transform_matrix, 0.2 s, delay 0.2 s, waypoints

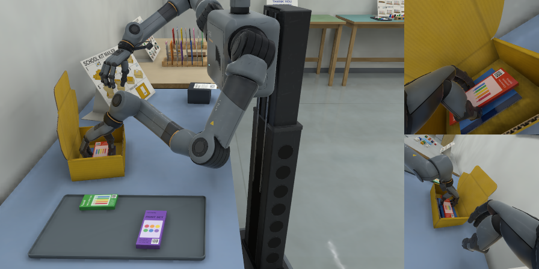R 466 -228 1055, 12 13 -98, 70 70 17, 40, tips 17 19 124, 26 75 125, 6 75 125, -15 75 121. L 543 10 880, 1 -5 -100, -100 2 -1, 50, tips 17 -12 123, 26 -77 125, 6 -78 125, -15 -79 121. Base. Camera 407 1108 1470, -19 -88 -44, -98 21 0
right matrix: -0.708 0.696 0.119 0.466 0.706 0.697 0.125 -0.228 0.004 0.173 -0.985 1.055; gripper: 0.040; thumb: 0.017 0.019 0.124; index: 0.026 0.075 0.125; middle: 0.006 0.075 0.125; ring: -0.015 0.075 0.121
left matrix: -0.020 -1.000 0.012 0.543 -0.999 0.020 -0.047 0.010 0.047 -0.013 -0.999 0.880; gripper: 0.050; thumb: 0.017 -0.012 0.123; index: 0.026 -0.077 0.125; middle: 0.006 -0.078 0.125; ring: -0.015 -0.079 0.121
base: 0.000 0.000 0.000

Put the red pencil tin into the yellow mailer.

right matrix: -0.712 0.693 0.116 0.466 0.702 0.701 0.125 -0.228 0.006 0.171 -0.985 1.054; gripper: 0.039; index: 0.026 0.074 0.125; middle: 0.006 0.074 0.124
left matrix: -0.020 -1.000 0.012 0.543 -0.999 0.020 -0.048 0.010 0.048 -0.013 -0.999 0.896; gripper: 0.052; thumb: 0.017 -0.011 0.123; index: 0.026 -0.078 0.125; middle: 0.006 -0.079 0.125; ring: -0.015 -0.080 0.121
